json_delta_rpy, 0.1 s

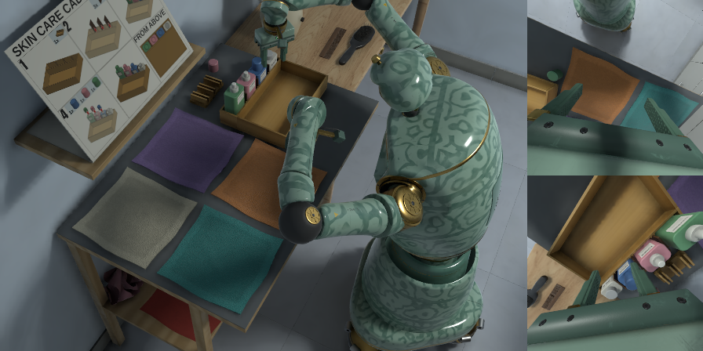R 607 -233 166, 1 1 -100, 71 70 1, 54. L 406 162 187, 0 0 -100, 0 100 0, 110. Base. Camera 196 1164 1481, 18 -58 -79, -95 -31 1

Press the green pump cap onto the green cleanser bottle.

{"right": {"position": {"x": -11.2, "y": 14.8, "z": -4.8}}}
